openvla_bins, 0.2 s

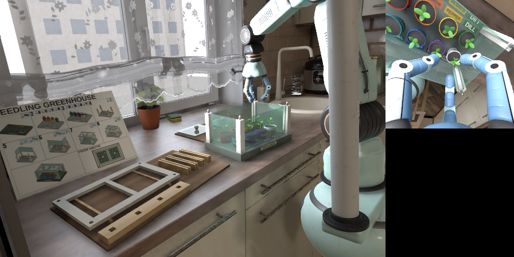R 264 -129 1091, 14 93 34, 77 -31 56, 40, tips 0 -28 146, 25 14 146, -24 14 146. Base. Camera 397, -7 -96 -28

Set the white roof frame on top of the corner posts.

99 137 107 127 125 127 72 128 128 128 128 128 128 128 128 128 128 128 128
